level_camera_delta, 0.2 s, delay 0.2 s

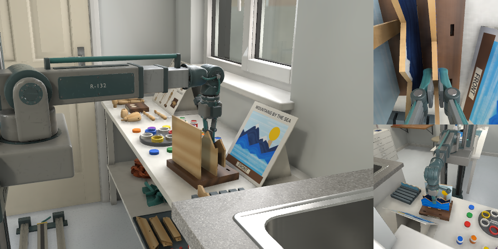R 82 439 1299, 0 100 0, 88 0 48, 5. Camera 562, 0 28 96, 100 0 0

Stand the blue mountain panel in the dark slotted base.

R500505500500500500495
